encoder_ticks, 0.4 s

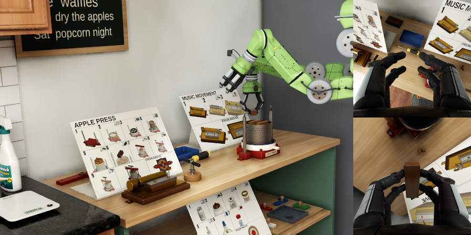R joints -14 28 50 30 52 -137 25, 622 -67 171, 0 0 -100, 76 65 0, 23, tips 18 -19 146, 18 20 146, -18 20 146, -18 -20 145. L joints 12 -19 88 70 47 -125 129, 574 284 336, 62 7 -78, 9 -100 -1, 27, tips 18 22 146, 18 -21 146, -18 -21 146, -18 21 147. Torso joints 808. Base. Camera -361 2073 592, 55 -82 -19, -83 -55 -4
1894,2368,2613,2388,2635,491,2328,23,18,-19,146,18,20,146,-18,20,146,-18,-20,145,2180,1830,3046,2849,2586,624,3517,27,18,22,146,18,-21,146,-18,-21,146,-18,21,147,808,0,0,2048

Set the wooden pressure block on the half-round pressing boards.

1775,2306,2725,2385,2706,394,2257,8,18,10,131,18,-20,122,-18,-21,122,-18,20,122,2180,1830,3046,2849,2586,624,3516,26,18,22,146,18,-21,147,-18,-22,147,-18,22,147,808,0,0,2048
